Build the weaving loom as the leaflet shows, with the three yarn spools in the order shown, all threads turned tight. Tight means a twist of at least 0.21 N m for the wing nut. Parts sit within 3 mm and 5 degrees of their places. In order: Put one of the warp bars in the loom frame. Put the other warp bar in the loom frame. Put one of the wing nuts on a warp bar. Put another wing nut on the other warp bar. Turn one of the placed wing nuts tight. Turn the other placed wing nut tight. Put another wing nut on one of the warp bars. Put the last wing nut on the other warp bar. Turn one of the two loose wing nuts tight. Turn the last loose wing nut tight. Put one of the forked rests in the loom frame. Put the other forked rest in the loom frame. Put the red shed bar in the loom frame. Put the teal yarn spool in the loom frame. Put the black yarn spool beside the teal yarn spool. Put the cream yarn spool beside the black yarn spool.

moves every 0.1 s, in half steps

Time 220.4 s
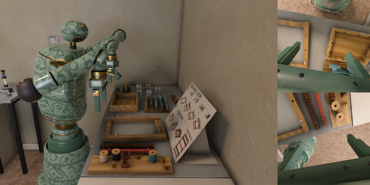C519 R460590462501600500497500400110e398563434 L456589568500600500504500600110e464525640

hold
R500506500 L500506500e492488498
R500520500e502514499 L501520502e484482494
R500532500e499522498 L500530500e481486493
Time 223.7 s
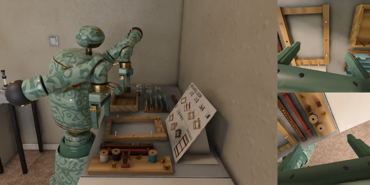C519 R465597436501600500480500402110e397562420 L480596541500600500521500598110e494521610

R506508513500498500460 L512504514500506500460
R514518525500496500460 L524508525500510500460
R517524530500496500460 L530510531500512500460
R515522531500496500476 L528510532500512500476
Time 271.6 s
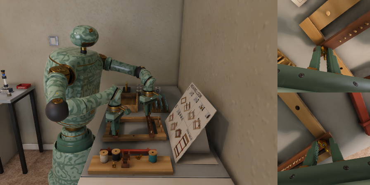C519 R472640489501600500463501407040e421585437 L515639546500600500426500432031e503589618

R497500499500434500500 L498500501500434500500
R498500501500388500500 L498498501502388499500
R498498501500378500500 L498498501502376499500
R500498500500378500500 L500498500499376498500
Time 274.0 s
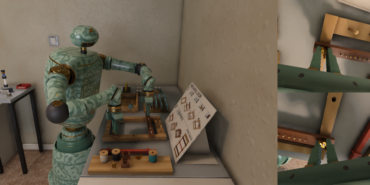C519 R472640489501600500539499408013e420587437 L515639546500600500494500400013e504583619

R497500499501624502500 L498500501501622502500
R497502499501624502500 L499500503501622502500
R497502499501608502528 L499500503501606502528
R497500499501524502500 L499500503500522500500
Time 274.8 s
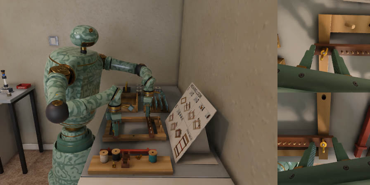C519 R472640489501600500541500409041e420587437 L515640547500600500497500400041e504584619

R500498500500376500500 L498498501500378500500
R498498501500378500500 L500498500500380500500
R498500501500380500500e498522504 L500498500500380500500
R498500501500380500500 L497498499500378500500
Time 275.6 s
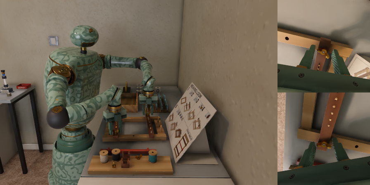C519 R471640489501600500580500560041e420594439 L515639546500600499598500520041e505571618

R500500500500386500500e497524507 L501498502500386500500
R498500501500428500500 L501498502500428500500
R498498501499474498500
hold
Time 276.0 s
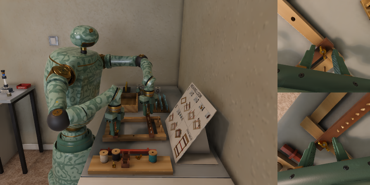C519 R471640489501600500547500588041e419597440 L515639547500600499581501559041e505567617

R500498500500500500500
R500500500
hold
R498500501500510500460 L498500501500508500460
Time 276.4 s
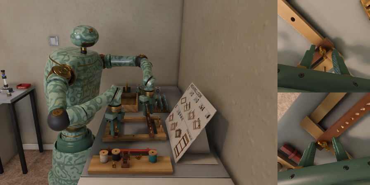C519 R472640489501600500548500588036e419597440 L515639547499600499582501558041e505567617

R498500501500550500500 L497500499500550500500
R500498500500594500500 L499498498500594500500
R499498498500618500500 L501498502499616498500
R499498498500624500500 L501498502499622498500
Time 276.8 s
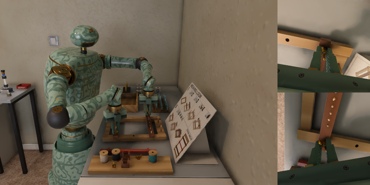C519 R472640489501600500593499537013e420594439 L515640546500600499600500493013e505572618

R497498499500620500500e501486497 L500498500500620500500
R497498499500620500500 L500498500500622500500
R497500499500622500500 L498500501500624500500
R497500499500622500500 L498498501500622500500
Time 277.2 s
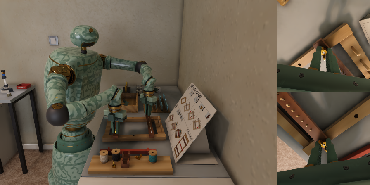C519 R472640489501600500588499452013e420591438 L515640546500600499557500418013e505579619

R497500499500624500500 L498498501500622500500
R499500498498624501500 L498500501498622501500
R497500499498622501500 L498500501498622501500
R497500499500622500500 L498500501498622501500
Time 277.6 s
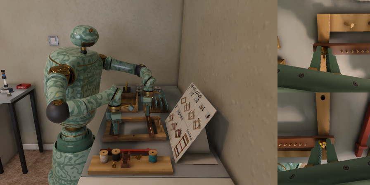C519 R472641489501600500527500404013e421587437 L515640546499600499483499402013e504585619

R497500499500620500500 L498500501500622500500
R497500499498604501528 L498500501500604500528
R497500499500524500500 L498500501500524500500
R500498500500432500500e497514502 L498498501500432500500
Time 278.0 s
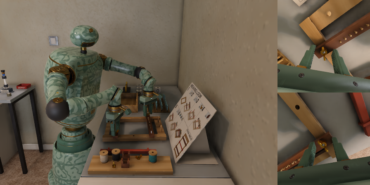C519 R472641489501600500476500403041e421584437 L515640546499600499436499423041e503589619

R500498500500388500500 L500498500500386500500
R498498501500380500500 L500498500500380500500
R498500501500378500500 L500498500500378500500
R498500501500376500500 L498498501500378500500
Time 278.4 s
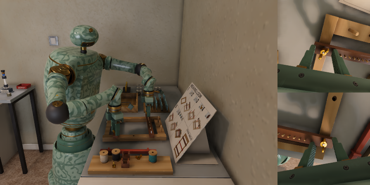C519 R472641489501600500560499420041e420588438 L515640546500600499519499402041e504583619

R500498500500378500500 L498498501500378500500
R500498500500378500500 L498498501500378500500
R500498500500378500500 L500498500500378500500
R498498501499380498500e496522505 L500498500500380500500e503462493
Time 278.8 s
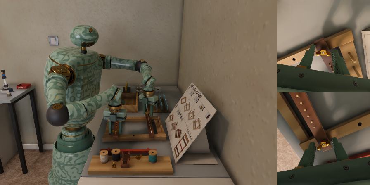C519 R472640489501600500600499497041e420591438 L515640546500600499589500454041e505577619

R498500501499378498500 L498498501500378500500
R500500500500378500500 L498498501500380500500
R500498500500378500500 L498498501501378502500
R500498500500394500460 L500498500501394502460
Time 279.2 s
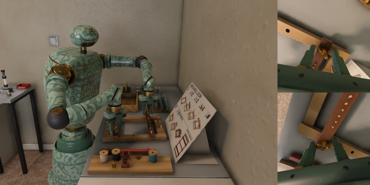C519 R472640489501600500566499576040e419595439 L515639546500600500592500540041e505569617

R498500501500478500500 L500498500500478500500
R498500501500568500500 L498498501500568500500
R498500501500614500500e501488494 L498500501500614500500
R498500501500622500500 L500500500500620500500
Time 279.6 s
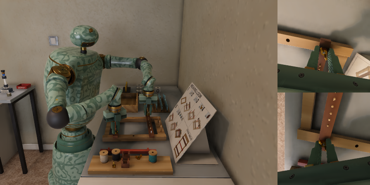C519 R471640489501600500593499538013e420594439 L515639546500600500600500493013e505572618

R500500500500622500500 L501500502499620498500
R499500498500620500500 L500500500499620498500
R499500498500622500500 L500500500500622500500
R499500498500622500500 L498500501500622500500
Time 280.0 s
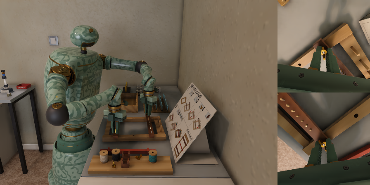C519 R471640489501600500587499452013e420590438 L515639546500600499558499418013e505579619

R499500498498622501500 L498500501500622500500
R499500498498622501500 L498500501500622500500
R499500498500622500500 L498500501500622500500
R499500498500622500500 L498500501500620500500
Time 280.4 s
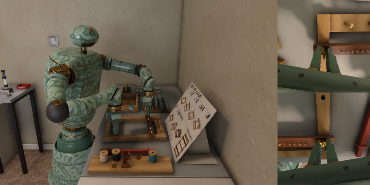C519 R471640489501600500517500401013e421586437 L515639546500600499472499404013e504585619

R499500498498622501500e502492499 L498500501500622500500
R499500498498604501528 L498500501500606500528
R499500498500522500500 L500500500500522500500
R499500498500434500500 L500500500500432500500
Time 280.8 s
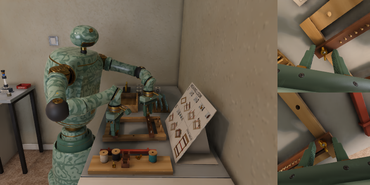C519 R472641489501600500468500405041e421585437 L515640546500600499430499429041e503589619

R500500500500388500500 L500498500500388500500
R500498500500378500500 L498498501500378500500
R498498501500378500500 L498498501500380500500
R498498501499378498500 L498498501500378500500
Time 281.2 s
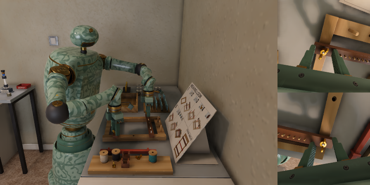C519 R471640489501600500560500420041e420588438 L515640546500600499519499402041e504583619

R498500501499378498500 L498498501500378500500
R500500500500378500500 L500498500500378500500
R500498500500378500500e499522506 L500498500500378500500
R500498500500378500500 L500498500500378500500
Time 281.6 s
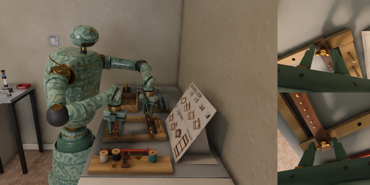C519 R471640489501600500600499497041e420591438 L515640546500600499589500454041e505577619

R498498501500378500500 L498498501500378500500
R498498501499378498500 L498498501500378500500e500460493
R498498501499378498500 L498498501500378500500
R500500500500386500500 L500498500500388500500
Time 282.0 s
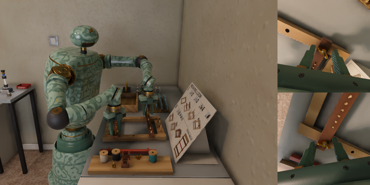C519 R471640489501600500565499576041e419595439 L515639546500600500592500540041e505569617

R500500500500428500500 L500498500500428500500
R500500500500474500500
L498498501500496500500
hold
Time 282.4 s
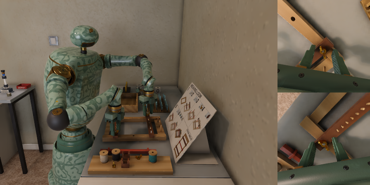C519 R472640489501600500547500588041e419597440 L515639547500600500581500559041e505567617

hold
R498498501500550500460 L500498500500552500460
R498498501500600500500 L500500500500600500500
R500498500500620500500e502484496 L498502501501620502500
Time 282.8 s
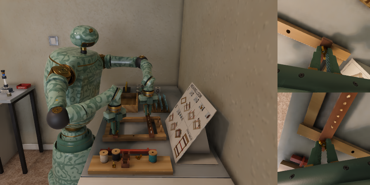C519 R472640489501600500581499558013e419595439 L515639546500600500599500517013e505570617

R499500498498622501500 L501500502501622502500
R499500498498624501500 L501500502500624500500
R499500498498624501500 L501502502500622500500
R499500498498622501500 L501502502500622500500
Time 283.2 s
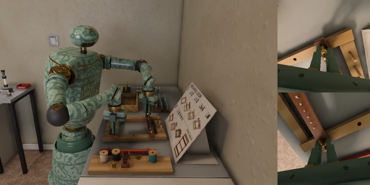C519 R472640489501600500596499472013e420591438 L515639546500600500574500433013e505577618

R497500499498624501500 L501502502501624502500
R497500499499622503500 L501502502501620502500
R497500499501622502500e499490498 L501502502500622500500
R497500499501622502500 L501502502500622500500
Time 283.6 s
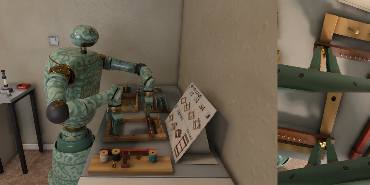C519 R472640489501600500548500412013e421588438 L515639546500600500505500400013e504583619

R497500499501622502500 L501502502500622500500
R497500499501622502500 L501502502500622500500
R497500499501606502528 L501502502500606500528
R499500498501522502500 L501502502500522500500
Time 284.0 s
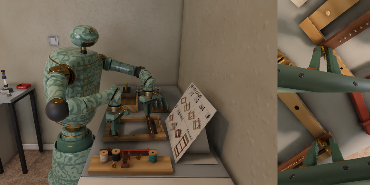C519 R471641489501600500463501407040e421585437 L515639546500600500426500433031e503589618

R499498498500432500500 L498502501500432500500
R498498501500386500500 L498498501500388500500
R498498501500378500500 L498496501500378500500
R500500500500378500500 L500498500500378500500
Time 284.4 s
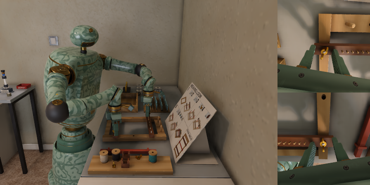C519 R471640489500600500540500408041e420587437 L515639547500600500496500400041e504584619

R500500500500376500500 L500498500500376500500
R498500501500378500500 L500498500501378497500
R498498501499380498500e498522504 L498498501501380497500
R498498501499378498500 L497498499500378500500
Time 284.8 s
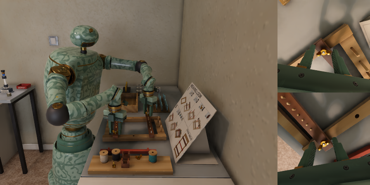C519 R471641489501600500597499475041e420590438 L515640547500600500576500435041e505578618

R500498500500378500500 L498498501498378501500
R500498500500378500500 L500498500500378500500
R501498502500378500500 L498498501500378500500
R498500501502378499500 L498498501500378500500
